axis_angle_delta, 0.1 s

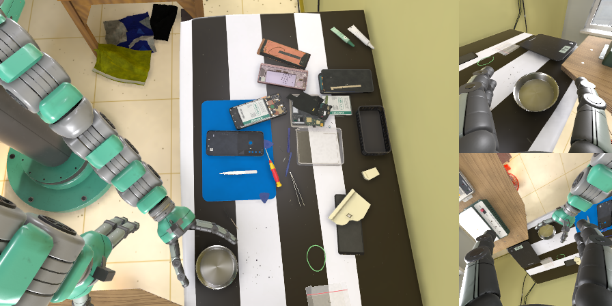R 669 -410 1028, 0 0 -100, 21 98 0, 126, tips 0 -75 146, 12 74 147, -12 74 147. L 818 -371 786, 74 -56 -36, -63 -77 -10, 126, tips 0 75 145, 12 -74 147, -12 -74 147. Camera 874 -383 1651, -5 31 -95, 99 16 0

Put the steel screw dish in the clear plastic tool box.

right position: 0.0 0.0 0.0
left position: 0.2 -0.1 -0.2; rotation: -0.85 -0.51 0.13 0.1; thumb: 0.0 -0.1 0.0; index: 0.0 0.1 0.0; middle: 0.0 0.1 0.0
